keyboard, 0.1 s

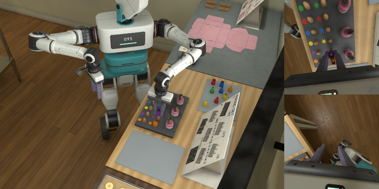R -228 1047 1040, 0 100 0, -53 0 85, 57. L 116 1154 991, 0 100 0, 92 0 -40, 25. Base. Camera 1223, 1 71 70, 100 -2 0

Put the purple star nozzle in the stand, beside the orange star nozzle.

L> f1 x25
